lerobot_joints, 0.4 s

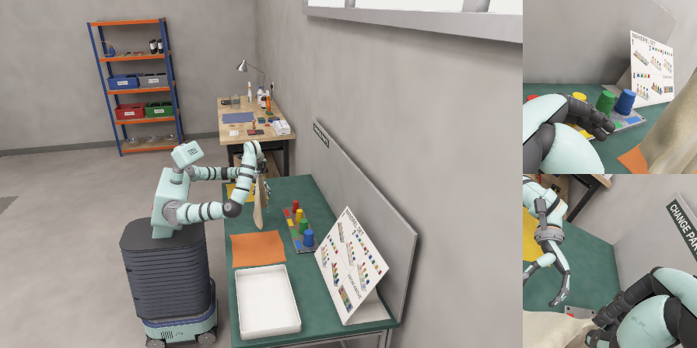R joints 109 51 -25 79 139 -132 51, 561 -129 338, 0 1 -100, 58 82 1, 0, tips 16 30 104, 19 42 105, 4 42 105. L joints 70 48 -34 104 104 -52 71, 559 -11 149, -32 -85 -41, -93 36 0, 60, tips 13 -3 104, 18 -75 105, 3 -75 105. Torso joints 121. Base. Camera 411 -1700 1131, 8 89 -45, 99 -12 -4
{"right_j1.pos": 109.1, "right_j2.pos": 50.7, "right_j3.pos": -25.1, "right_j4.pos": 79.3, "right_j5.pos": 138.7, "right_j6.pos": -132.4, "right_j7.pos": 50.8, "right_grip.pos": 0, "right_thumb_x.pos": 15.7, "right_thumb_y.pos": 29.6, "right_thumb_z.pos": 103.9, "right_index_x.pos": 19.1, "right_index_y.pos": 41.9, "right_index_z.pos": 105.4, "right_middle_x.pos": 4.4, "right_middle_y.pos": 42.1, "right_middle_z.pos": 104.9, "left_j1.pos": 70.2, "left_j2.pos": 47.8, "left_j3.pos": -33.7, "left_j4.pos": 104.0, "left_j5.pos": 103.7, "left_j6.pos": -51.9, "left_j7.pos": 71.4, "left_grip.pos": 74, "left_thumb_x.pos": 12.6, "left_thumb_y.pos": -3.1, "left_thumb_z.pos": 104.4, "left_index_x.pos": 17.7, "left_index_y.pos": -75.2, "left_index_z.pos": 105.3, "left_middle_x.pos": 3.5, "left_middle_y.pos": -75.5, "left_middle_z.pos": 105.4, "t1.pos": 120.7, "forward.pos": 0.0, "left.pos": 0.0, "turn_left.pos": 0.0}

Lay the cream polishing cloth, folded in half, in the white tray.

{"right_j1.pos": 109.1, "right_j2.pos": 50.7, "right_j3.pos": -25.1, "right_j4.pos": 79.3, "right_j5.pos": 138.7, "right_j6.pos": -132.4, "right_j7.pos": 50.8, "right_grip.pos": 0, "right_thumb_x.pos": 14.4, "right_thumb_y.pos": 43.8, "right_thumb_z.pos": 98.8, "right_index_x.pos": 16.5, "right_index_y.pos": 30.7, "right_index_z.pos": 100.4, "right_middle_x.pos": 4.3, "right_middle_y.pos": 36.9, "right_middle_z.pos": 101.9, "left_j1.pos": 70.1, "left_j2.pos": 49.9, "left_j3.pos": -35.9, "left_j4.pos": 114.6, "left_j5.pos": 79.0, "left_j6.pos": -50.1, "left_j7.pos": 99.7, "left_grip.pos": 74, "left_thumb_x.pos": 12.6, "left_thumb_y.pos": -2.8, "left_thumb_z.pos": 104.4, "left_index_x.pos": 17.6, "left_index_y.pos": -75.4, "left_index_z.pos": 105.3, "left_middle_x.pos": 3.5, "left_middle_y.pos": -75.7, "left_middle_z.pos": 105.4, "t1.pos": 120.7, "forward.pos": -0.2, "left.pos": 0.0, "turn_left.pos": 0.0}
